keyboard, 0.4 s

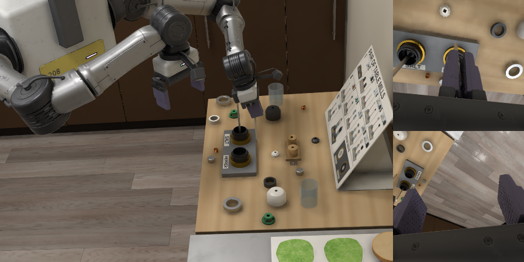R -122 763 1257, 0 100 0, -75 0 -66, 94. L 65 1089 1640, 27 96 -3, -7 -1 -100, 5. Base. Camera 2127, -6 57 82, 99 11 0

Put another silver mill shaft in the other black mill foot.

L> a54 f13 s8 i1 x5
